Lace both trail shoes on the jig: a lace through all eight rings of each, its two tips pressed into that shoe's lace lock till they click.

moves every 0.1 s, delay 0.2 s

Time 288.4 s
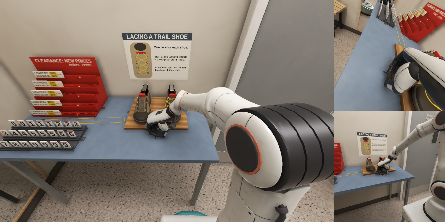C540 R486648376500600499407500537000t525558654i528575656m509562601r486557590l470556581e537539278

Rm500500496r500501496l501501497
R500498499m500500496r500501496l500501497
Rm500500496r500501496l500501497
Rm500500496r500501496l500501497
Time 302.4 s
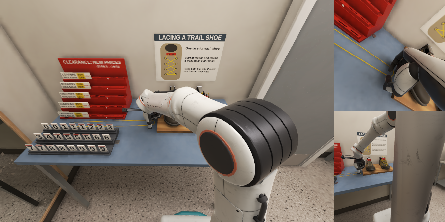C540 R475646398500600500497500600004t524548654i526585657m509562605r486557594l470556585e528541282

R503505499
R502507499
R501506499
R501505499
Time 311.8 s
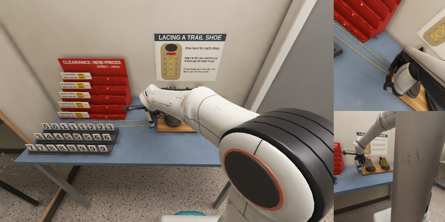C540 R476639393500600499493501600004t524548655i525586656m509562605r486557594l470555584e531539276

R501516508
hold
hold
hold
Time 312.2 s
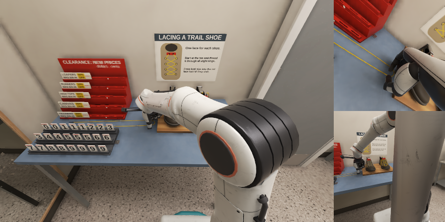C540 R475646398500600500497500600004t524548655i525586656m509562605r486557594l470555584e528541282

R501500500
hold
hold
hold
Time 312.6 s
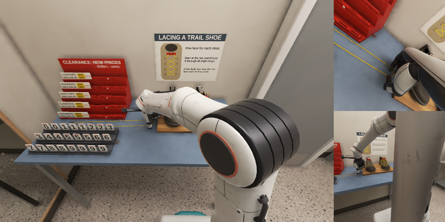C540 R475646398500600500497500600004t524548655i525586656m509562605r486557594l470555584e528541282

hold
hold
R502499499
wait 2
R502501498
R503504498
R503506498
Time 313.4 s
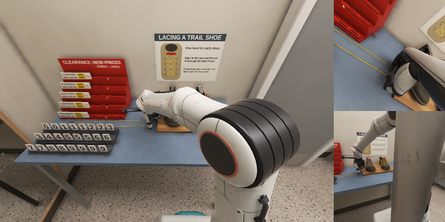C540 R475646398500600500497500600004t524548655i525586656m509562605r486557594l470555584e528541282

R502506499
R501504499
R501503499
R501502499
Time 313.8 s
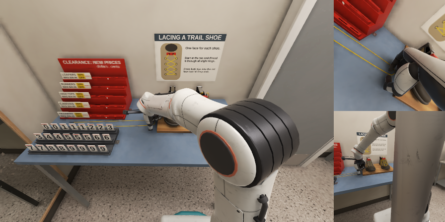C540 R476649397500600500497500600004t524548655i525586656m509562605r486557594l470555584e527541282

Ri500500501
hold
Rt501502499r500500499
Rt501504498i500498499m500500496r500500496l500501497
Rt501500500i499500501m499500500r500500499l500500501
Rt500499501i500500501r500500501l500500501
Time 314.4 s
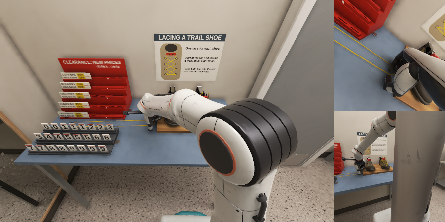C540 R476649397500600501497499600003t524549654i526585656m509562605r486557594l470555584e527541283

hold
Rt500502500i500499501m500500501
Rt500505500i500496501
hold
Rt499504500i500496501
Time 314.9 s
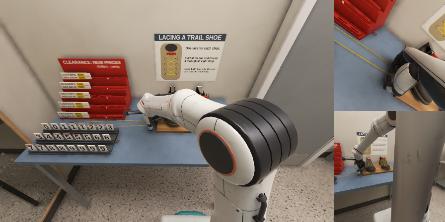C540 R476649397500600501497499600001t525550655i526584656m509561605r486557594l469556585e527541283

Rt499503500i500496501
Rt500503500i500496501
Rt500504500i500496501
Rt500499500i500500501
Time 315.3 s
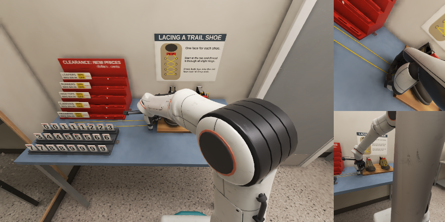C540 R476649397500600501497499600000t524556655i526578656m509561605r486557594l469556585e527541283

R501501499t501507496i501494497m500501498r500500498l501500498
R501498499t502514492i502487492m500500496r500500496l501500496
R501494498t503519489i504482489m500500495r500500496l501501496
R500490492t503518490m500500495r500500496l501501496
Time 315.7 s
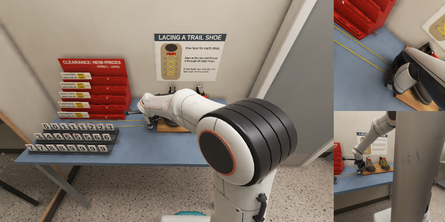C540 R476649397500600500497500600000t524559654i527575655m509562602r486557592l470556583e527541283

R500489487m500500496r500500496l501501496
R501492490m500500496r500501496
Rm500500496r500501496l500501497
Rt503519489m500500496r500501496l500501497
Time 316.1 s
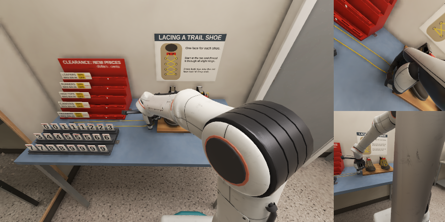C540 R476646394500600501497499600000t524559654i527575656m509562597r486557586l470557578e529540279

Rm500500496r499501496l500501497
R501499498500499500500m500501496r499501497l500501497
R501499486500493500500i504483489m500501497r499501497
R501499473500486500500m500502498r500502498l500501498
